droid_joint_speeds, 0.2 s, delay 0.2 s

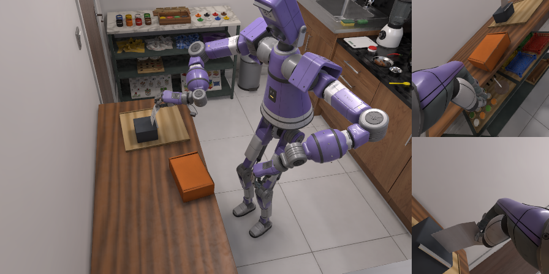R joints 73 50 -95 111 -14 -101 87, 515 -307 1032, 41 -63 -66, 74 -20 65, 0, tips 16 42 123, 22 53 125, 5 53 124, -12 49 121. L joints 37 91 -48 116 94 -35 -22, 366 330 995, 0 0 -100, -76 64 0, 0, tips 14 -39 124, 21 -48 125, 4 -49 125, -13 -51 122. Torso joints 526. Base. Camera 1030 932 2030, -40 -62 -67, -85 53 2

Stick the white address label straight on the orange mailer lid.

[0.00, 0.00, 0.00, 0.01, 0.00, 0.00, 0.00, 1.00, 0.000, 0.000, 0.000, 0.000, 0.000, 0.000, 0.000, 0.000, 0.000, 0.000, 0.000, 0.000, 0.00, 0.01, 0.00, 0.01, 0.00, 0.01, 0.00, 1.00, 0.000, 0.000, 0.000, 0.000, 0.000, 0.000, 0.000, 0.000, 0.000, 0.000, 0.000, 0.000, 0.000, 0.000, 0.000, 0.00]
